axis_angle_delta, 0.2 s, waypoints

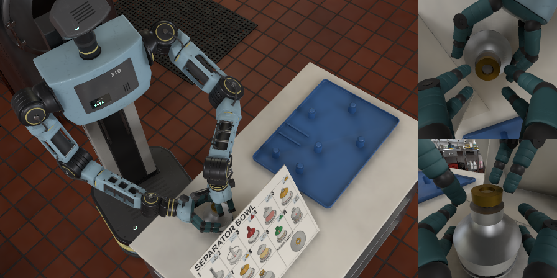R 545 104 55, 61 77 -17, 78 -62 0, 84, tips 19 -50 131, 19 50 131, -19 52 131, -19 -53 131. L 549 122 108, 0 0 -100, -97 23 0, 44, tips 19 30 131, 19 -30 131, -19 -30 131, -19 30 131. Base. Camera 1246 -214 1627, -51 24 -83, 54 84 -9

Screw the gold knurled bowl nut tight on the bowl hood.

right position: 0.0 0.0 0.0; gripper: 8.4; thumb: 0.0 0.0 0.0; index: 0.0 0.0 0.0; middle: 0.0 -4.5 -0.5; ring: 0.0 4.5 -0.5
left position: -1.1 -0.1 0.0; rotation: 0.00 0.00 1.00 35.0; gripper: 4.4; thumb: 0.0 0.0 0.0; index: 0.0 -0.1 0.0; middle: 0.0 0.0 0.0; ring: 0.0 0.0 0.0
base: 0.0 0.0 0.0
